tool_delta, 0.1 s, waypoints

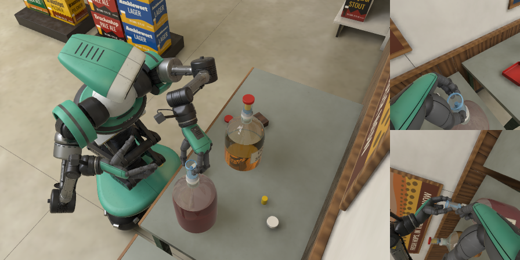R -218 875 599, 78 -17 59, 61 34 -71, 96, tips 15 -12 123, 21 106 124, 4 106 125, -13 107 122, -28 104 102. L -61 890 551, -24 93 -29, -76 1 65, 33, tips 18 -21 125, 24 -68 126, 6 -71 126, -10 -43 56, -22 -42 51. Base. Camera 1252, -4 79 62, 100 5 0

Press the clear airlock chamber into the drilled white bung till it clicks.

R500500500 L499500494500501500512t499508500i500490500m500492500r500501502l501501502 B500500500
